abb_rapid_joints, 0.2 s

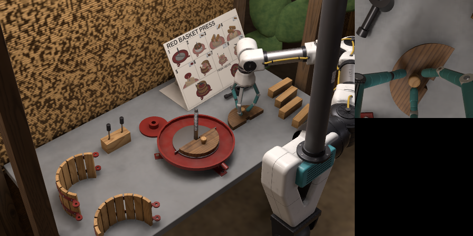R joints 98 62 -102 112 88 -82 -129, 553 -324 36, 0 0 -100, -100 1 0, 32, tips 0 -22 200, 20 11 199, -19 11 199. Torso joints 308. Base. Camera -540 884 1422, 59 -47 -66, -63 -78 -1
MoveAbsJ [97.6,61.7,-101.7,112.3,88.0,-81.8,-128.8], vmax, fine, tool0;
g_MoveTo 31.8;
Set_thumb [0.0,-22.1,199.8];
Set_index [19.6,11.0,199.2];
Set_middle [-19.3,11.3,199.2];
Set_torso [308.5];
Set_base [0.0,0.0,0.0];

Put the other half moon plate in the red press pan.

MoveAbsJ [97.5,61.7,-101.7,112.3,87.9,-81.8,-128.7], vmax, fine, tool0;
g_MoveTo 31.5;
Set_thumb [0.0,-20.1,199.3];
Set_index [19.2,10.6,199.9];
Set_middle [-19.1,11.3,199.1];
Set_base [0.0,-0.1,0.0];
